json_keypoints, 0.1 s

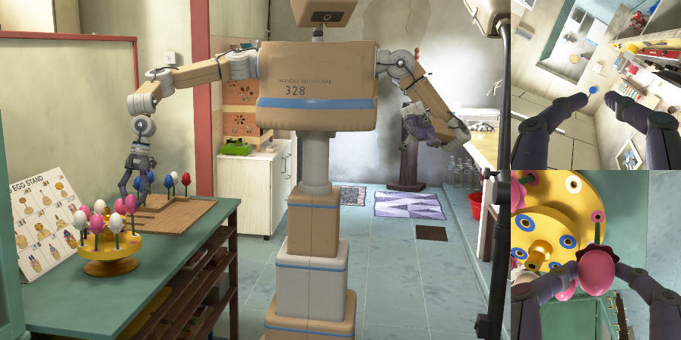R 447 -522 231, 29 -10 -95, 28 96 -1, 33, tips 0 -24 147, 0 25 147. L 517 327 467, 99 4 -14, -10 85 -52, 16, tips 0 16 146, 0 -16 147. Base. Camera 1881 203 691, -95 -22 -23, -22 97 -1
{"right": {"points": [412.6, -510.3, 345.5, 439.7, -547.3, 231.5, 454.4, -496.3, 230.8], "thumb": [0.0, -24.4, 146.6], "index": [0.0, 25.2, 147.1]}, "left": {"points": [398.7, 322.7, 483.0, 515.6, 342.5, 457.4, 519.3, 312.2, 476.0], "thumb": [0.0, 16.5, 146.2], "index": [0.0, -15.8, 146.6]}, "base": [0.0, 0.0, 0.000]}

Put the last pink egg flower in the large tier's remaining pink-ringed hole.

{"right": {"points": [410.5, -510.9, 334.6, 440.2, -540.3, 220.5, 450.9, -503.3, 220.3], "thumb": [0.0, -16.4, 144.6], "index": [0.0, 14.5, 144.3]}, "left": {"points": [398.4, 322.8, 483.0, 515.4, 342.6, 457.5, 519.1, 312.3, 476.1], "thumb": [0.0, 16.6, 146.2], "index": [0.0, -15.9, 146.5]}, "base": [0.3, 0.2, 0.000]}
